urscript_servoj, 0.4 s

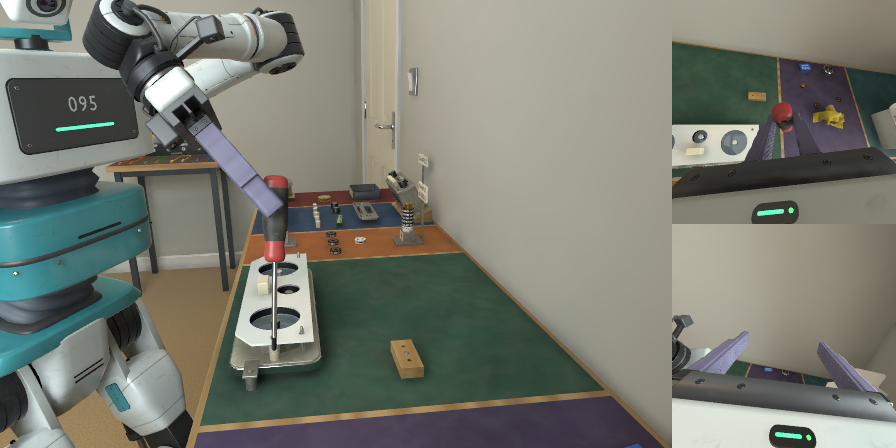R joints 40 53 26 139 -103 83 17, 427 -273 496, 91 41 -7, 42 -90 11, 128. L joints 109 1 -89 103 69 -100 -45, 472 -48 261, 65 8 -75, 47 -82 32, 32. Torso joints 338. Base. Camera 737 -504 395, -35 89 -29, 93 36 -3
servoj([0.6992, 0.9302, 0.4570, 2.4278, -1.7943, 1.4438, 0.2935]) # right
rq_move(0) # right
servoj([1.8991, 0.0250, -1.5498, 1.7952, 1.2114, -1.7453, -0.7870]) # left
rq_move(191) # left
set_torso([0.338])
set_base([0.000, 0.000, 0.0000])

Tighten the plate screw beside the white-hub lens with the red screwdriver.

servoj([0.7025, 0.9333, 0.4528, 2.4249, -1.7942, 1.4431, 0.2946]) # right
servoj([2.0251, 0.0276, -1.6785, 1.9233, 1.3523, -1.7334, -1.0067]) # left
rq_move(254) # left
set_base([0.000, 0.000, 0.0001])
